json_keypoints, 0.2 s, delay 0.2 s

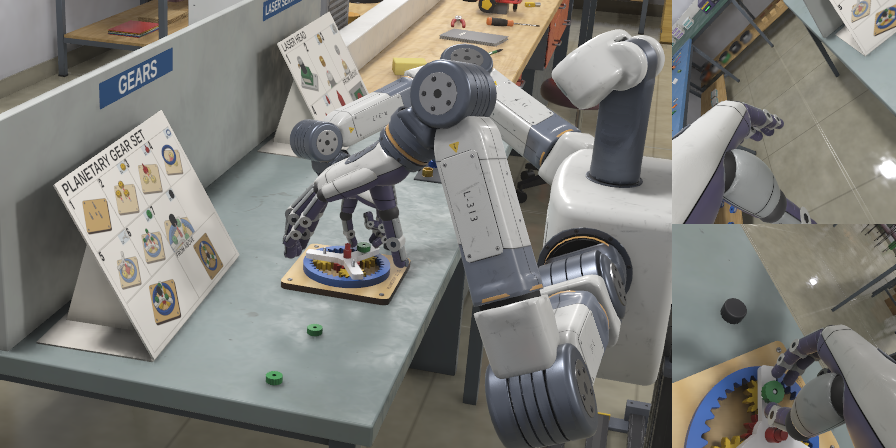R 469 -237 61, 0 1 -100, -83 -55 0, 25, tips 14 27 124, 24 67 126, 6 67 126, -10 41 63, -22 40 57. L 322 458 339, 0 0 -100, -100 0 0, 96, tips 15 12 123, 21 -106 124, 4 -106 125, -13 -107 122, -28 -104 102. Camera 42 1581 828, 24 -90 -37, -96 -27 5
{"right": {"points": [468.5, -237.5, 181.0, 487.6, -224.4, 61.1, 449.9, -249.4, 60.9], "thumb": [14.5, 26.5, 124.3], "index": [24.1, 66.8, 125.6], "middle": [6.3, 66.9, 125.6], "ring": [-10.3, 41.2, 63.2], "little": [-22.0, 39.9, 56.7]}, "left": {"points": [322.4, 457.7, 458.9, 264.3, 457.6, 339.0, 380.3, 457.7, 338.8], "thumb": [15.1, 12.0, 123.1], "index": [21.1, -105.7, 124.2], "middle": [4.0, -106.2, 125.3], "ring": [-12.5, -106.9, 121.5], "little": [-28.1, -104.4, 102.2]}}

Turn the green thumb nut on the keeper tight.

{"right": {"points": [468.9, -238.5, 180.7, 468.7, -215.8, 60.8, 468.5, -260.9, 60.7], "thumb": [14.6, 27.2, 124.2], "index": [24.1, 66.1, 125.6], "middle": [6.3, 67.0, 125.5], "ring": [-10.3, 41.2, 65.1], "little": [-21.0, 39.6, 58.9]}, "left": {"points": [322.0, 457.6, 458.8, 263.9, 457.4, 338.9, 379.9, 457.5, 338.8]}}
